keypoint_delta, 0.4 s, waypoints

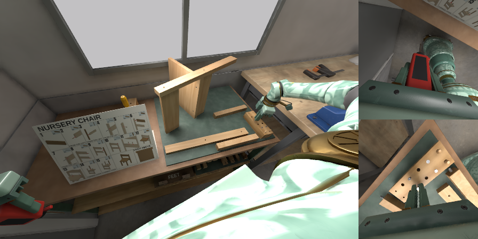R 468 547 464, -1 100 1, -28 0 -96, 6. L -406 391 11, 13 96 -26, 90 0 45, 42. Base. Head -27 50. Camera 628, 0 77 64, 100 0 0

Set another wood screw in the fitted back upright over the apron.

R418374519496500497504500504 L500499500491500495509500504 B500500500
